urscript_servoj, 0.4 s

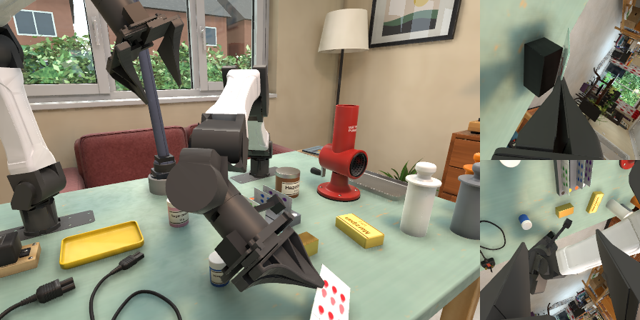R joints 51 -9 76 80 88 46, 213 -57 1055, 32 43 -84, -15 90 40, 75. L joints 44 54 58 37 137 -33, 544 23 817, 76 28 -58, 51 30 81, 0. Camera 732 -219 1072, -80 52 -29, 55 84 -1
servoj([0.8818, -0.1643, 1.3345, 1.4021, 1.5446, 0.8081]) # right
rq_move(0) # right
servoj([0.7759, 0.9443, 1.0109, 0.6506, 2.3941, -0.5790]) # left
rq_move(254) # left

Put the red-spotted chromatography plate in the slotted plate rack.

servoj([0.7767, 0.9387, 0.9252, 0.7575, 2.3824, -0.5574]) # left
rq_move(255) # left
